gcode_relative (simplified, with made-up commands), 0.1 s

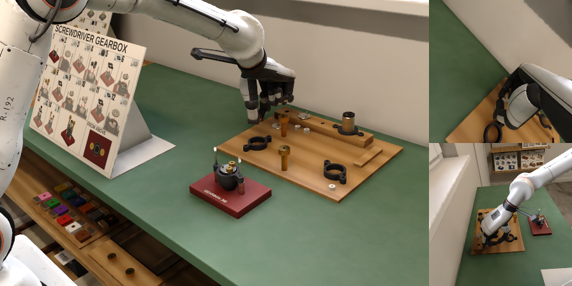R 766 66 38, 0 0 -100, 96 29 0, 0, tips 24 52 154, 26 79 157, 9 62 98, -14 58 87, -30 57 79. Base. Camera -20 -633 566, 58 65 -49, 71 -70 -8

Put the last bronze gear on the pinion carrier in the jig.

G91 G1 X-7.4 Y-3.6 Z8.4 A0.0 B0.0 C0.3 S0.0
M100 (thumb) 0.4 2.5 -1.0
M100 (index) 0.5 -2.1 -1.5
M100 (middle) 0.1 0.5 -1.4
M100 (ring) -0.5 0.4 -1.3
M100 (little) -0.4 0.5 -2.0
